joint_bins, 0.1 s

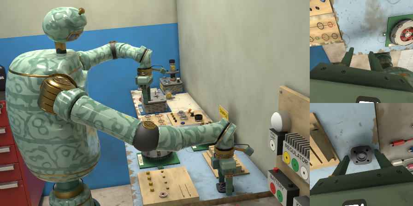R joints 70 30 -71 55 97 -97 54, 590 -289 852, 1 0 -100, -3 -100 0, 76. L joints 102 55 -93 125 129 -109 85, 388 221 1045, 0 0 -100, -34 -94 0, 45. Torso joints 354. Base. Camera 242 -1300 1519, 11 94 -31, 99 -14 -7

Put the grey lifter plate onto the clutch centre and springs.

128 128 128 128 128 128 128 115 128 128 128 128 128 128 128 105 128 128 128 128
